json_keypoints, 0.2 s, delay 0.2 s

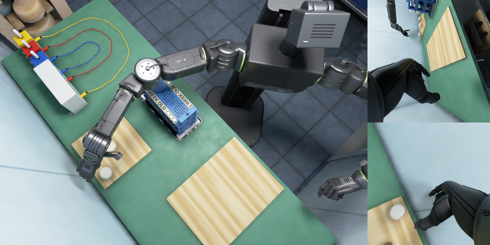R 591 -623 184, -5 -20 -98, 96 -26 0, 48, tips 13 -2 104, 13 80 106, 5 36 62, -8 34 55, -18 32 50. L 519 258 207, 65 1 -76, 0 100 1, 30, tips 13 -10 104, 13 -68 106, 5 -37 62, -8 -34 56, -18 -32 50. Base. Camera 596 -280 1123, -27 -4 -96, -19 98 1
{"right": {"points": [597.5, -598.5, 300.9, 558.4, -614.0, 183.5, 623.7, -632.0, 183.6], "thumb": [12.8, -2.1, 104.5], "index": [12.9, 80.1, 105.8], "middle": [5.3, 36.2, 62.4], "ring": [-8.2, 33.7, 55.5], "little": [-17.6, 32.4, 50.2]}, "left": {"points": [441.1, 257.0, 298.7, 518.5, 282.9, 207.2, 518.6, 232.6, 206.9], "thumb": [12.8, -9.7, 104.2], "index": [13.1, -68.4, 105.6], "middle": [5.3, -36.9, 62.1], "ring": [-8.5, -34.0, 55.7], "little": [-17.9, -32.5, 49.9]}, "base": [0.0, 0.0, 0.000]}

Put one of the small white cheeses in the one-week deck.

{"right": {"points": [596.8, -601.5, 289.2, 558.3, -612.7, 171.1, 622.8, -633.6, 171.5], "thumb": [12.8, -2.2, 104.5], "middle": [5.3, 36.3, 61.7], "ring": [-8.3, 33.8, 54.9], "little": [-17.4, 32.3, 50.3]}, "left": {"points": [440.9, 256.6, 298.9, 518.2, 282.8, 207.4, 518.4, 232.4, 207.0], "thumb": [12.9, -9.8, 104.2], "index": [13.1, -68.6, 105.6], "middle": [5.4, -37.1, 61.9], "little": [-17.7, -32.5, 50.0]}}
